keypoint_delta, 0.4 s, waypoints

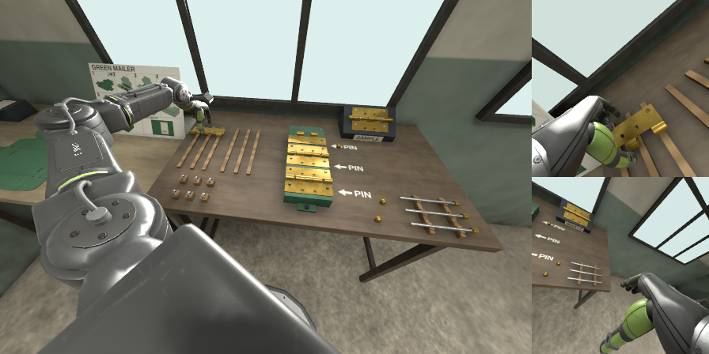R 476 200 33, 0 100 0, 60 0 80, 96, tips 15 -12 123, 21 106 124, 4 106 125, -13 107 122, -28 104 102. L -265 455 676, 0 100 -2, -13 -2 -99, 48, tips 15 -4 125, 15 -90 126, 6 -43 75, -10 -40 66, -22 -39 59. Base. Head 37 50. Camera 1319, 0 77 64, 100 0 0

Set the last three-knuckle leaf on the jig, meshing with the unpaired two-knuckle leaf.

R500500500500500500500500500 L499530501500499495501499504t500501500i501500500m500499499r500500500l500500500 B500500500
